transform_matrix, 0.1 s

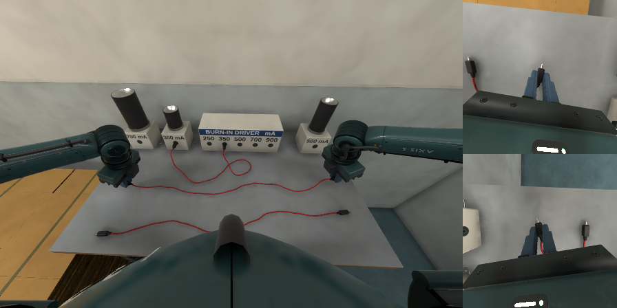R 425 -362 56, 9 -33 -94, -97 -24 0, 12. L 407 359 52, 7 34 -94, 98 -20 0, 12. Base. Head 0 46. Camera 110 0 495, 70 0 -72, 0 -100 0
right matrix: 0.226 -0.970 0.086 0.425 -0.914 -0.242 -0.327 -0.362 0.338 -0.004 -0.941 0.056; gripper: 0.012
left matrix: 0.192 0.979 0.067 0.407 0.920 -0.203 0.335 0.359 0.342 -0.003 -0.940 0.052; gripper: 0.012
base: 0.000 0.000 0.000
head: 0.002 0.802

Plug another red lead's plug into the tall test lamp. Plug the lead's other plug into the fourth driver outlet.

right matrix: 0.358 -0.924 0.133 0.430 -0.870 -0.382 -0.311 -0.337 0.338 -0.004 -0.941 0.073; gripper: 0.000
left matrix: 0.333 0.935 0.119 0.416 0.879 -0.354 0.321 0.368 0.342 -0.003 -0.940 0.068; gripper: 0.000
